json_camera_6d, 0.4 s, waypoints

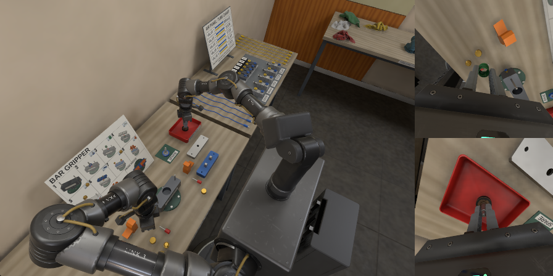R -130 -80 1406, -9 64 76, 29 75 -60, 11. L -225 328 920, -9 64 76, -28 -75 60, 24. Base. Camera 1886, 9 -64 -76
{"right": {"position": [-0.130, -0.080, 1.406], "rotation": [0.954, -0.166, 0.251, 0.288, 0.748, -0.598], "gripper": 0.011}, "left": {"position": [-0.225, 0.328, 0.920], "rotation": [-0.954, 0.162, -0.251, -0.284, -0.752, 0.595], "gripper": 0.024}, "base": [0.000, 0.000, 0.000]}

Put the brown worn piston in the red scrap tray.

{"right": {"position": [-0.131, -0.076, 1.410], "rotation": [0.953, -0.168, 0.251, 0.288, 0.751, -0.594], "gripper": 0.025}, "left": {"position": [-0.225, 0.328, 0.919], "rotation": [-0.955, 0.162, -0.250, -0.283, -0.754, 0.593], "gripper": 0.020}, "base": [0.000, 0.000, 0.000]}
